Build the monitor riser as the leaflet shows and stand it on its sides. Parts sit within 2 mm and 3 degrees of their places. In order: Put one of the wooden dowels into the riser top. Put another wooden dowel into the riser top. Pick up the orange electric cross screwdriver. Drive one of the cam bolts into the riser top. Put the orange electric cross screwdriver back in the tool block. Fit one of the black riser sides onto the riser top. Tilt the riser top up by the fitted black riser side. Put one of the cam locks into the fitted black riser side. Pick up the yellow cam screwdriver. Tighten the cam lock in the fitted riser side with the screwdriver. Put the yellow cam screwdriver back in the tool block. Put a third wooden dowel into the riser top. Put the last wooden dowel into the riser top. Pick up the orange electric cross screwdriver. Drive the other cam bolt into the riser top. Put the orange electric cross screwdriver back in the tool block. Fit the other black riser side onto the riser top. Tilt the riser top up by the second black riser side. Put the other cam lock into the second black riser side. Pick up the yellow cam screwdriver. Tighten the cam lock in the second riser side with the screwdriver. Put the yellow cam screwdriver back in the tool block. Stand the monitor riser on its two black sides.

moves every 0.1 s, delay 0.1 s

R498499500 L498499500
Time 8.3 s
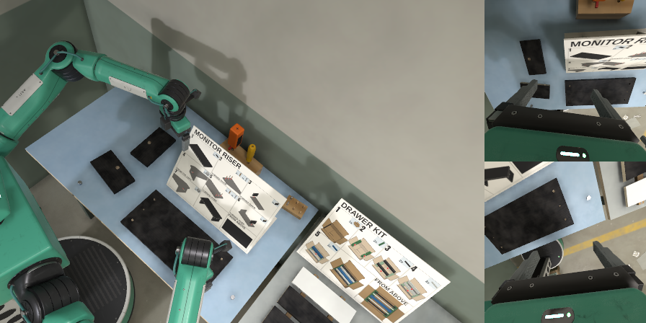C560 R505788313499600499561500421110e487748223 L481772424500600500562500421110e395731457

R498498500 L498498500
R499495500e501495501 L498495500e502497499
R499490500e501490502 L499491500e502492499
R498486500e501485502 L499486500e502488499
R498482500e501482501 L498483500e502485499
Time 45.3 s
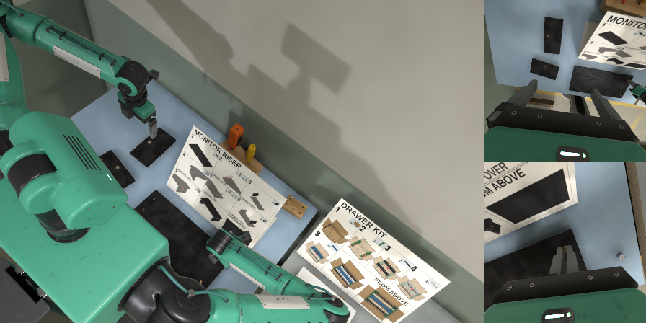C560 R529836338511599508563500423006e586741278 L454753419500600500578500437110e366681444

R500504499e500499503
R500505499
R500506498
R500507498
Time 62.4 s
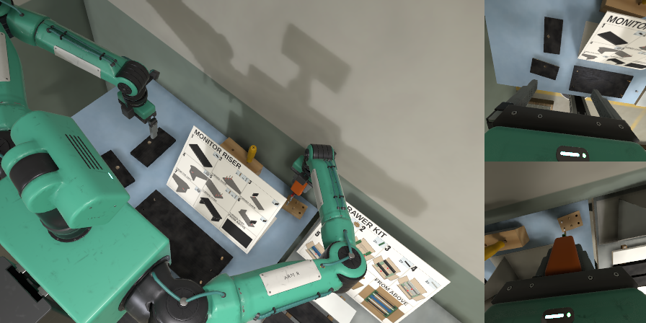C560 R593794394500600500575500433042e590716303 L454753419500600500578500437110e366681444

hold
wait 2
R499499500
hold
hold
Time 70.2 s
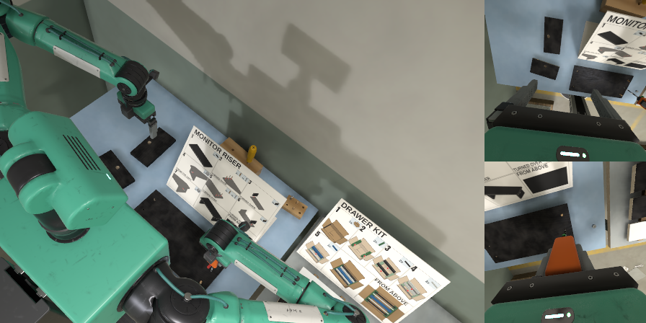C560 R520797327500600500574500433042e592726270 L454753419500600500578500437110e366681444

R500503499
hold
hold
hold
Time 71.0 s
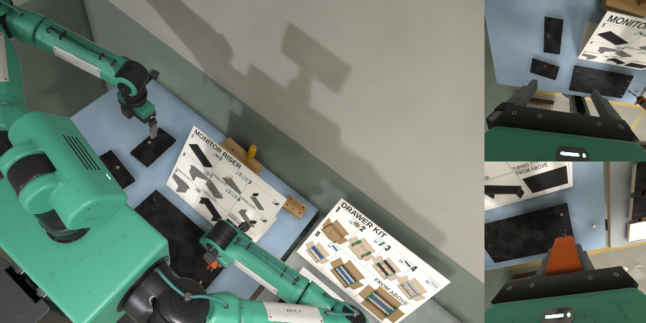C560 R520797327499600500574500433042e592726270 L454753419500600500578500437110e366681444

R499497501
R498500501
R499502500
R499503499
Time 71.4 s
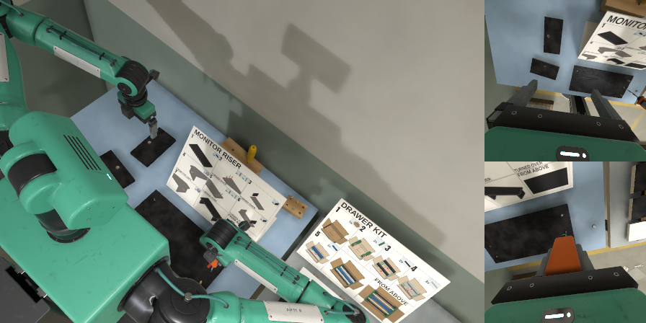C560 R520797328500600500574500433042e592727271 L454753419500600500578500437110e366681444

R500503499
hold
hold
hold
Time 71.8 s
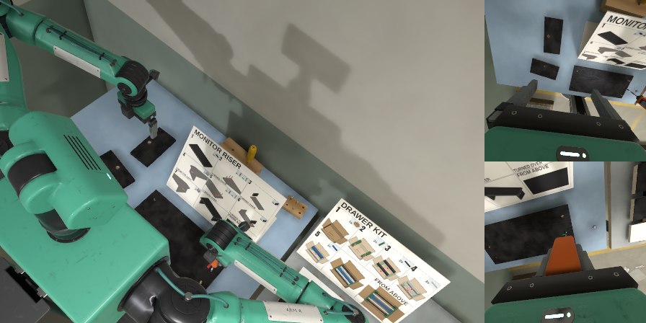C560 R521798328500600501574500433042e592727270 L454753419500600500578500437110e366681444

R499501498
R499503499
R499504499
R499504499
R499502499
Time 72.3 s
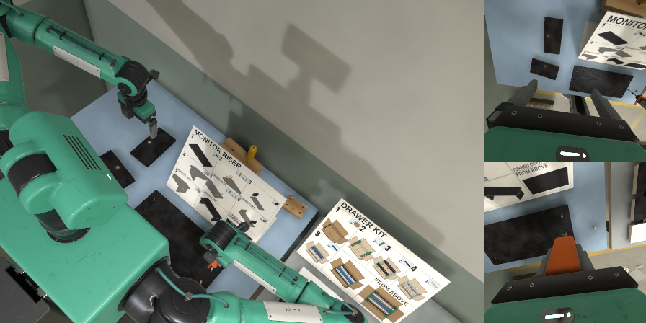C560 R521800328500600501574500433042e591728270 L454753419500600500578500437110e366681444

R499500499
Re501496504
R499500499
hold
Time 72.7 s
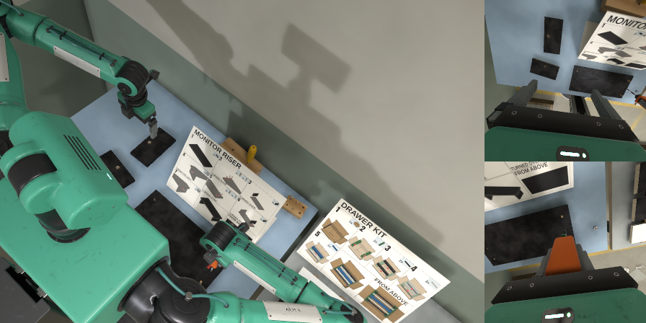C560 R521801328500600501574500433042e591728271 L454753419500600500578500437110e366681444

hold
hold
R499499499
R499500499
hold
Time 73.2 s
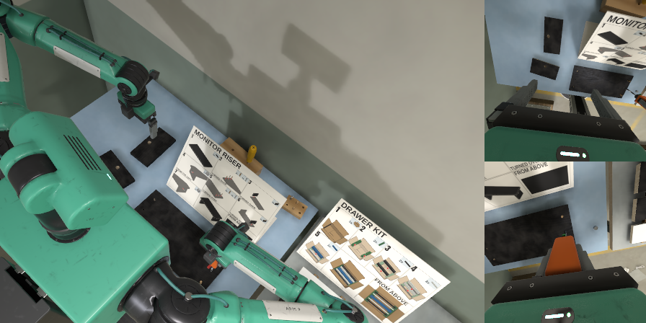C560 R521801328500600500574500433042e592728271 L454753419500600500578500437110e366681444

hold
R499499499
hold
R499500498
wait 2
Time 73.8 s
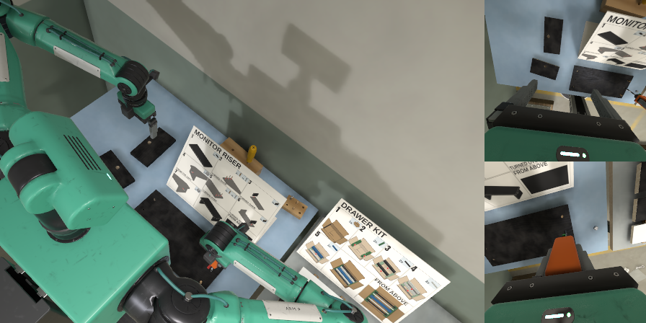C560 R521802328500600501574500433042e591728271 L454753419500600500578500437110e366681444

R499499499
hold
R499500499
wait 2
R499499499
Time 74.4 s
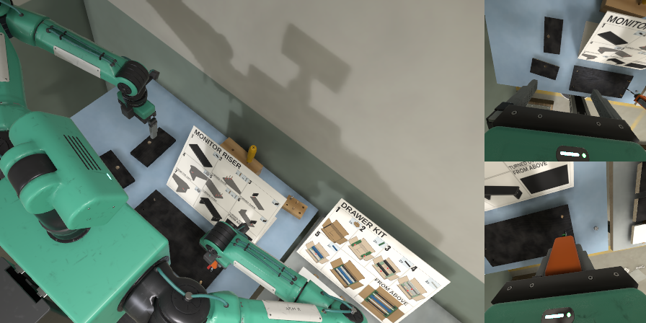C560 R521802328500600500574500433042e591728271 L454753419500600500578500437110e366681444

hold
R499500499
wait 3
R499499499
R499500499
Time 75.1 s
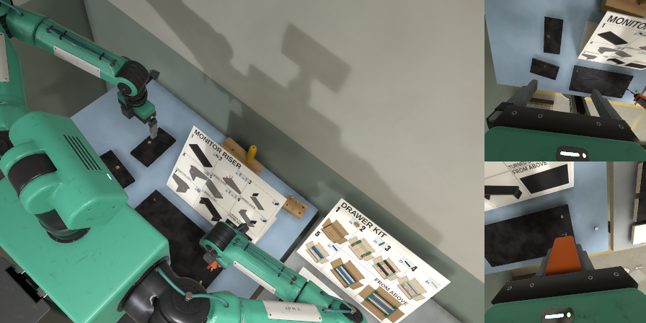C560 R521803328500600500574500433042e591729271 L454753419500600500578500437110e366681444

hold
hold
hold
R499494498
R499489498
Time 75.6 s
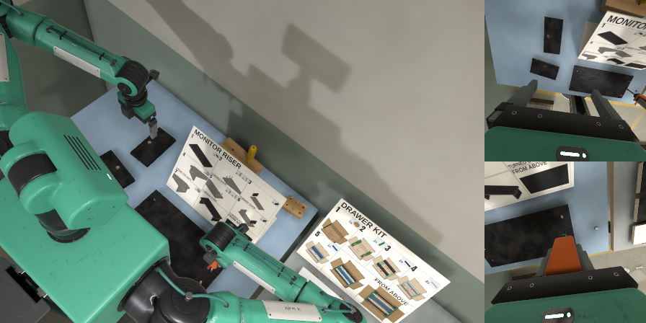C560 R521802328500600500574500433042e591729271 L454753419500600500578500437110e366681444

R499487499
R499487499
R499487499
R499487499
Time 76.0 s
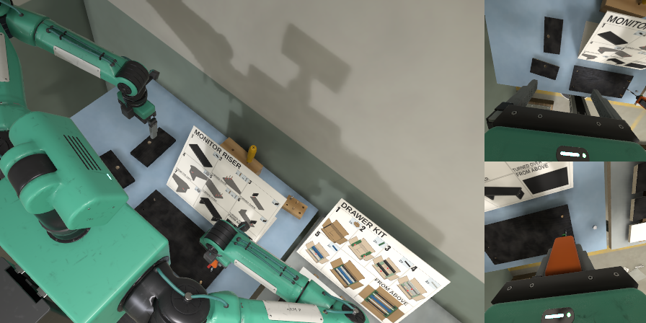C560 R521798328500600500574500433042e592727271 L454753419500600500578500437110e366681444

R498491498
R498495497
hold
hold
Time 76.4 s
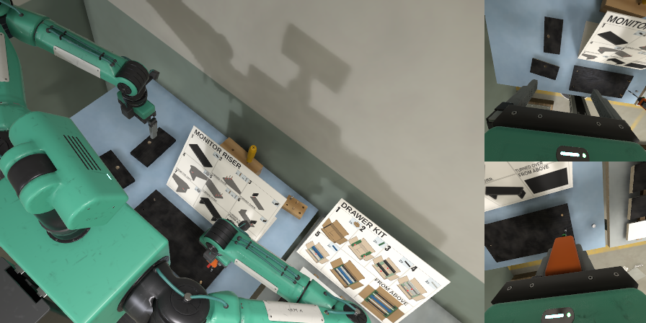C560 R520795327500600500574500433042e592726271 L454753419500600500578500437110e366681444

R499499499
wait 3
R499500499
R499503499
R499503499
R499502499
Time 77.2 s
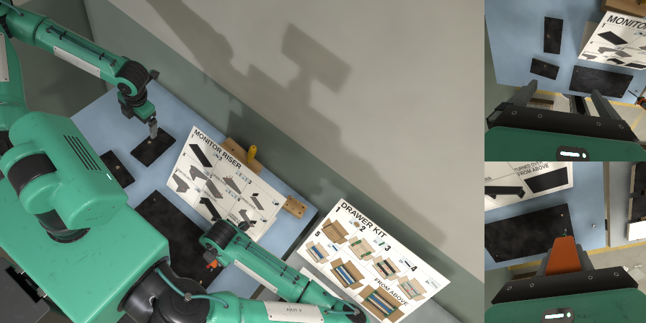C560 R520797327500600500574500433042e592726271 L454753419500600500578500437110e366681444

R500501499
R500501499
R500502499
R500503499
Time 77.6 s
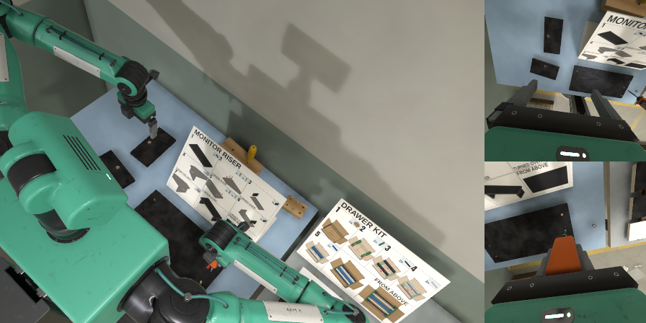C560 R520797327500600500574500433042e592727271 L454753419500600500578500437110e366681444

hold
hold
hold
R499503499
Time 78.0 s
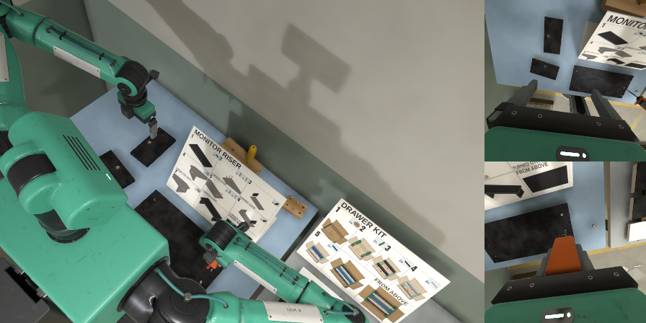C560 R520798327500600500575500434042e592727271 L454753419500600500578500437110e366681444

R499504499
R499505499
R500506499
hold
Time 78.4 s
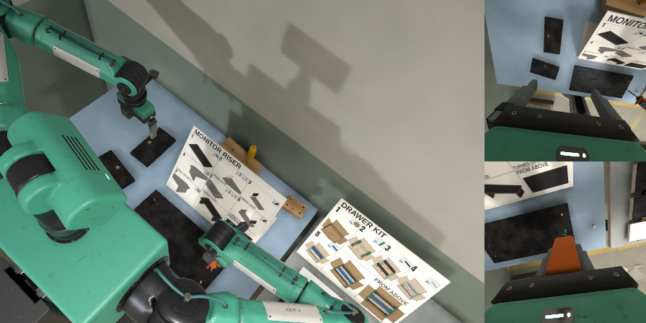C560 R520798327500600500575500434042e592727271 L454753419500600500578500437110e366681444

R500507499
hold
hold
hold
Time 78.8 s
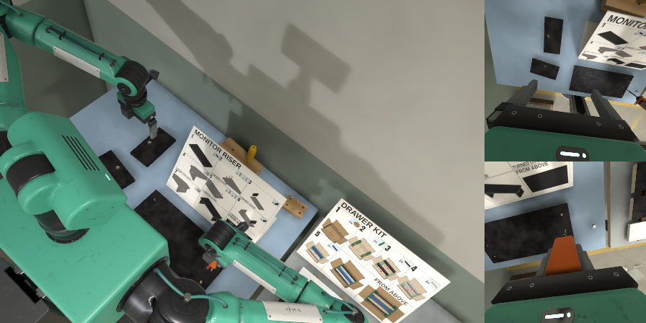C560 R520798327500600500575499434042e592727271 L454753419500600500578500437110e366681444

R500507499
hold
hold
R500506500
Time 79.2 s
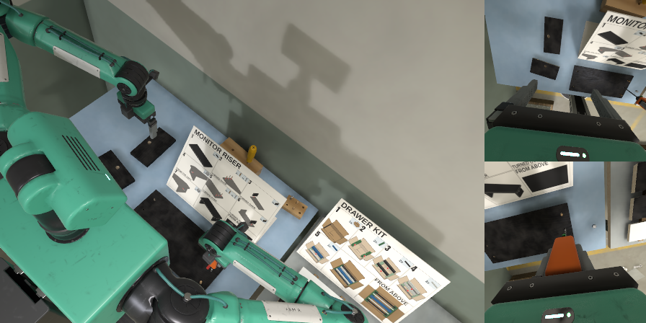C560 R520799327500600500575499434042e592727271 L454753419500600500578500437110e366681444

R500506500
R500506499
R500506499
R500506499
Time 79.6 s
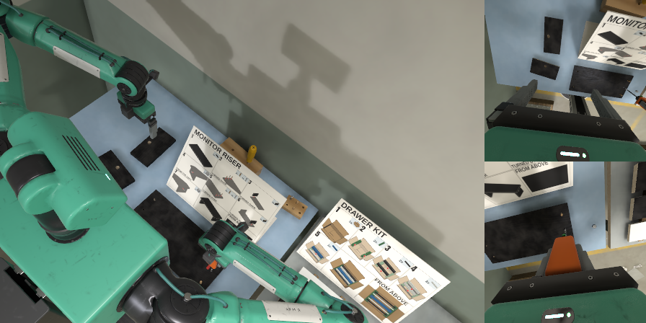C560 R520799327500600500575499434042e592728271 L454753419500600500578500437110e366681444

hold
R500506499
R500507500
hold
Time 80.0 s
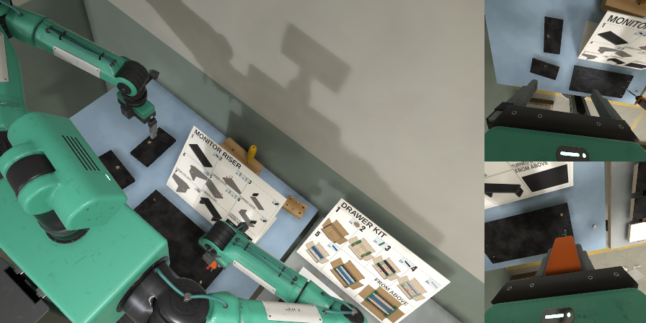C560 R520799327500600500575499434042e592728271 L454753419500600500578500437110e366681444

hold
R500507499
hold
R500507499
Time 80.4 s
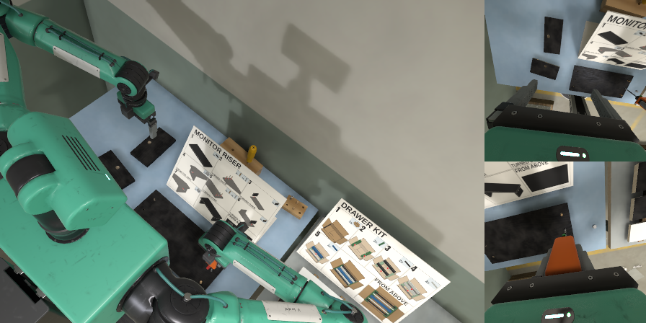C560 R520799327501600499575499434042e592728271 L454753419500600500578500437110e366681444

hold
hold
R500508499
hold
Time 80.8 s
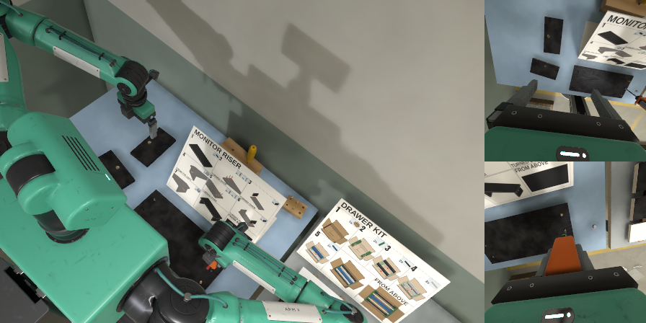C560 R520799327501600500575499434042e592728271 L454753419500600500578500437110e366681444

hold
R500508500
hold
hold
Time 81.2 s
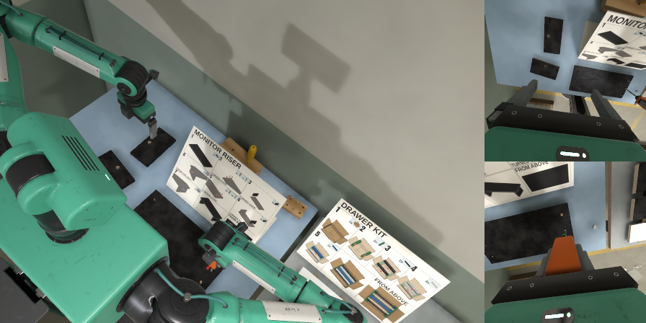C560 R520800327501600499576499435042e591728272 L454753419500600500578500437110e366681444

R500509499
hold
hold
R500502499500502501500
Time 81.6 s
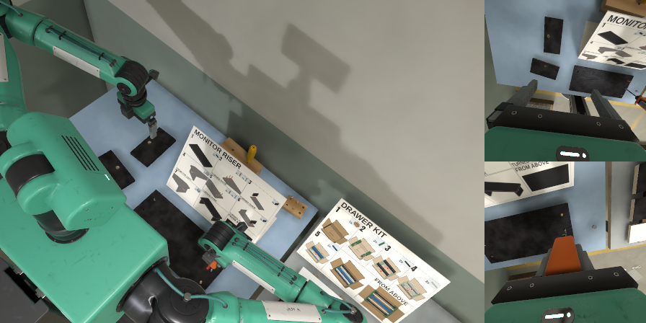C560 R520800327501600499576499435042e591728271 L454753419500600500578500437110e366681444

R500494501500501500500e502495503
R503478508e504487508
R506463516e506479512
R506455523e507476517
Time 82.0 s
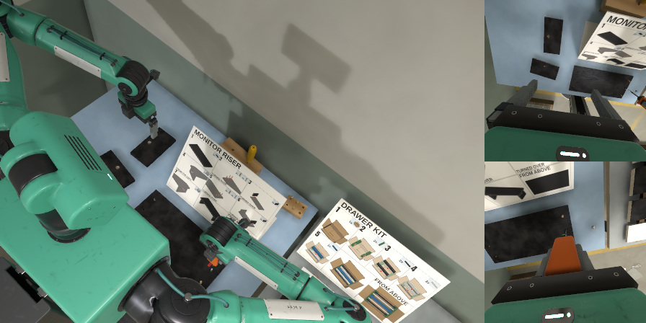C560 R521794330501600499575499434042e592726273 L454753419500600500578500437110e366681444

R505453527e505477523
R505453530e504476526
R504454531e503475527
R504454531e502474526
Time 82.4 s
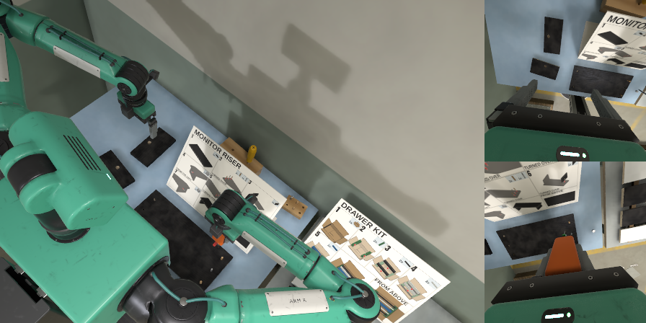C560 R523775342501600499575499434042e594716282 L454753419500600500578500437110e366681444

R504454531
R503454530
R504454531
R505456533
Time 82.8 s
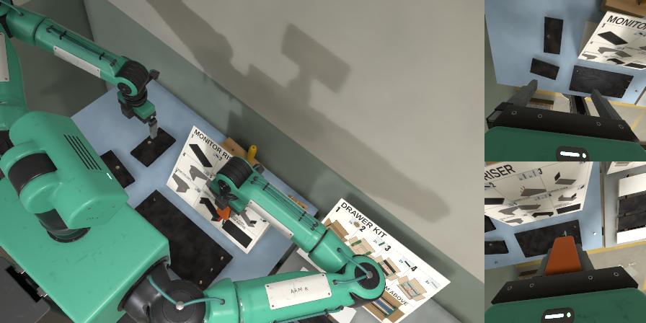C560 R525753357501600499575499434042e593703296 L454753419500600500578500437110e366681444

R506459536
R507464540
R509470543e492483527
R511477546e490486528
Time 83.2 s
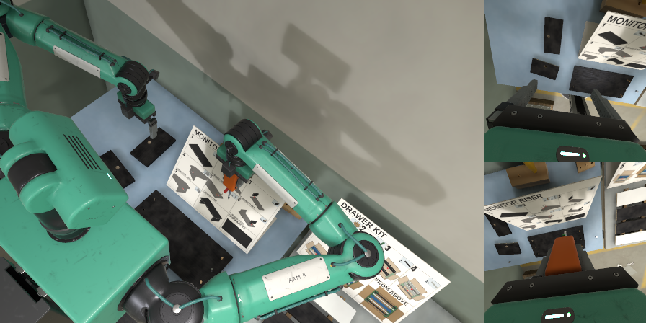C560 R528738375501600499575499434042e590694307 L454753419500600500578500437110e366681444

R513483548501500500500e489491528
R514491550e487498530
R516496552e485497531
R516502552501501500500
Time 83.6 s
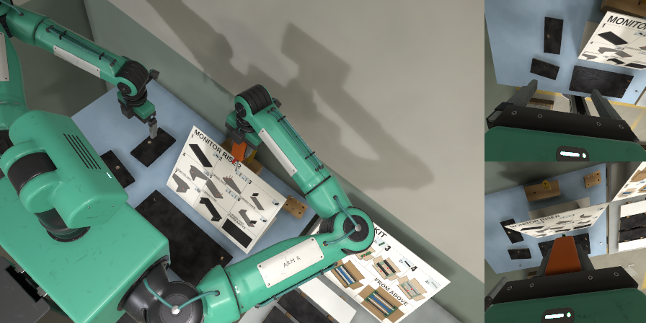C560 R533734394500600499575499434042e586692317 L454753419500600500578500437110e366681444

R514505551
R512514548
R509522546
R506531542
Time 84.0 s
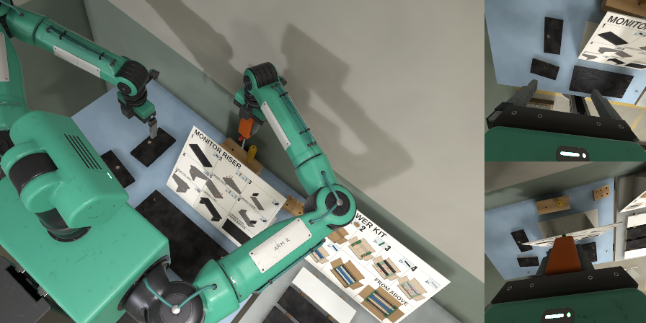C560 R539739418500600499575500434042e575694334 L454753419500600500578500437110e366681444

R503538537e477517529
R500544532e478520524
R498547527e477523524
R496548524e476525522
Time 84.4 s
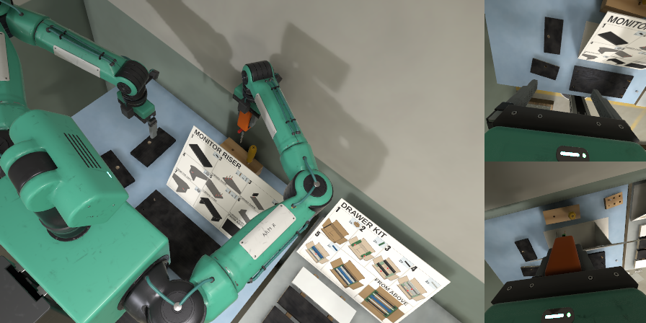C560 R538757433500600499575500434042e566702344 L454753419500600500578500437110e366681444

R496549523e473527523
R496549523e470525523
R496549522501501500500e467525523
R497544516e471523517
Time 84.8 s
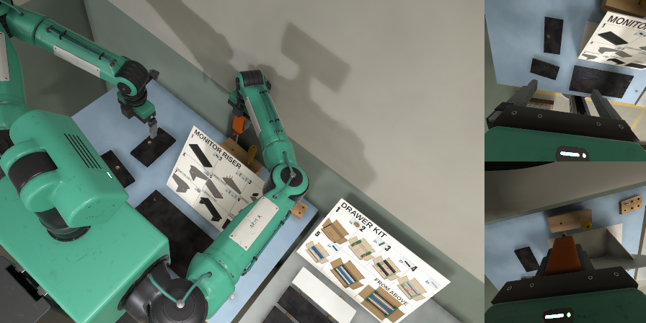C560 R536778444500600499574500433042e554712353 L454753419500600500578500437110e366681444

R499537508e477521513
R500523502e486512506
Re493506503
hold
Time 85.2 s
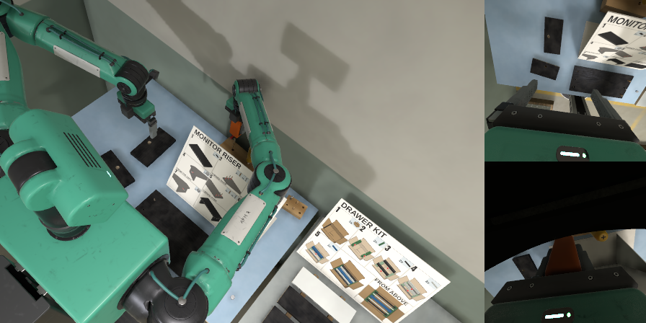C560 R536789447500600500574500433042e549718355 L454753419500600500578500437110e366681444

hold
hold
hold
R500504498
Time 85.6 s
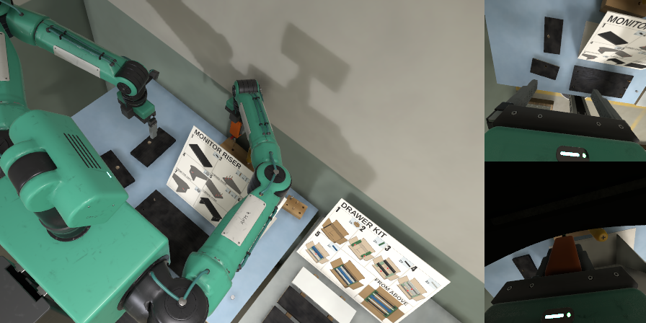C560 R536789447500600500574500433042e549718355 L454753419500600500578500437110e366681444

R501509497
R500509497
R500506497
R500504498
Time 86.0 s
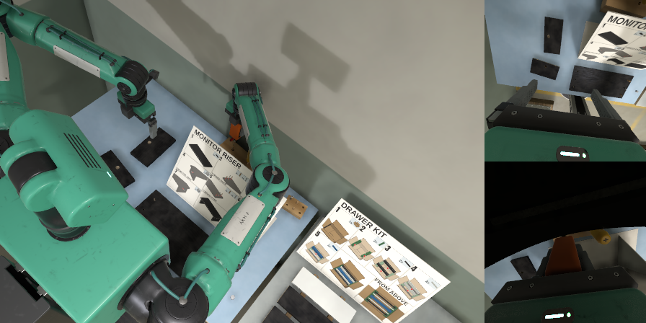C560 R536793447500600500574500433042e547720355 L454753419500600500578500437110e366681444

R500503498
R500501498
hold
hold
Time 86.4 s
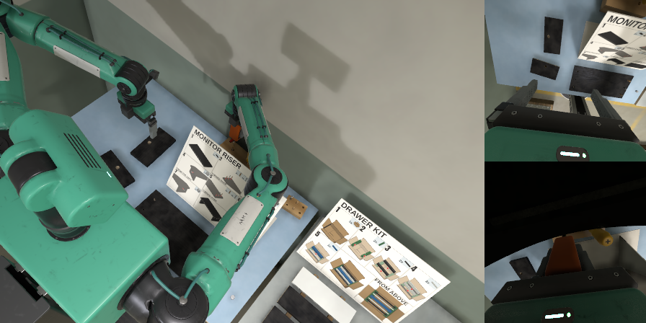C560 R536795447500600500574500433042e547721355 L454753419500600500578500437110e366681444

hold
hold
hold
R500498497
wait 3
R500509498
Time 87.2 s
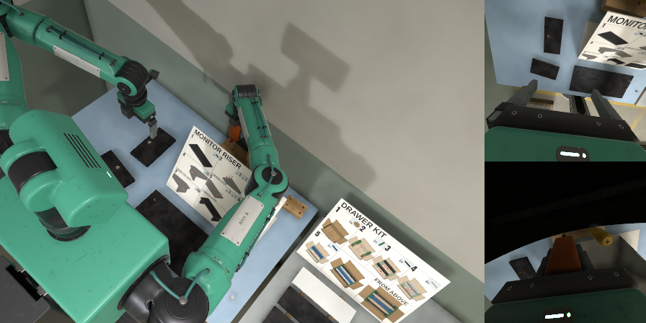C560 R536795447500600500574500433042e547721355 L454753419500600500578500437110e366681444

R500521498
R500527497
R500524498
R500518498
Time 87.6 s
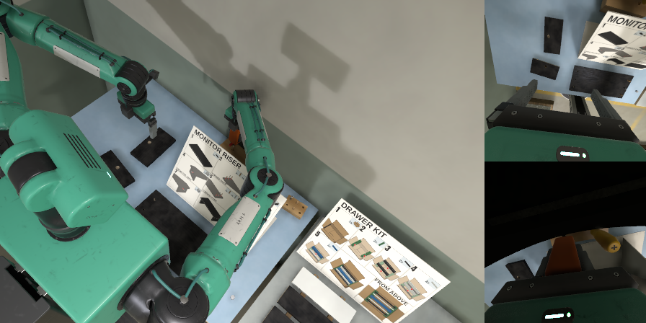C560 R536803447500600500574500433042e544725356 L454753419500600500578500437110e366681444

R500510498500500500528
R500504497
hold
hold
